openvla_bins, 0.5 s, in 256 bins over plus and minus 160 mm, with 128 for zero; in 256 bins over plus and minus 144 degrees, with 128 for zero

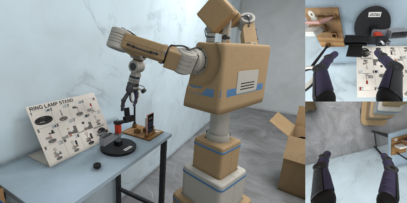R 398 -275 1533, -3 97 25, -77 14 -62, 126, tips 0 -74 146, 0 74 147. L -136 27 1214, -23 91 36, -51 20 -84, 94, tips 0 55 146, 0 -55 147. Base. Camera 555, 3 -97 -25

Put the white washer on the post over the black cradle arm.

128 128 128 128 128 128 255 128 128 128 128 128 128 128 128 128 128 128 128 255 128 144 128 128 113 128 128 128 128
